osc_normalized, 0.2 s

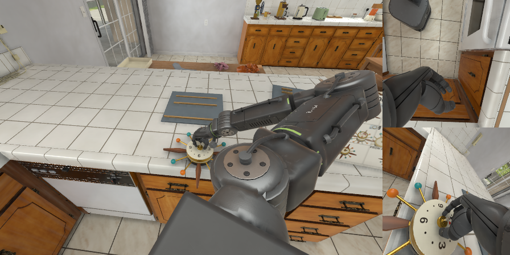R 271 -493 67, 0 0 -100, 99 -15 0, 14, tips 7 21 104, 17 57 105, 6 37 59, -8 33 53, -18 34 48. L 381 714 171, 28 85 -44, 16 41 90, 21, tips 10 -18 104, 17 -47 105, 0 -56 107, -8 -34 51, -18 -31 46. Base. Head -62 43. Camera 90 -73 604, 35 -64 -68, -88 -47 0

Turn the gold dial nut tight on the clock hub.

[0.000, 0.000, 0.000, 0.000, 0.000, 0.000, 0.76, -0.044, 0.030, 0.001, 0.038, -0.025, 0.000, 0.000, 0.000, 0.000, 0.000, 0.000, 0.000, 0.000, 0.000, 0.000, 0.000, 0.000, 0.000, 0.000, 0.000, 0.000, 0.48, 0.000, 0.000, 0.000, 0.000, 0.000, 0.000, 0.000, 0.000, 0.000, 0.000, 0.000, 0.000, 0.000, 0.000, 0.000, 0.000, 0.000, 0.000, 0.000, 0.000]
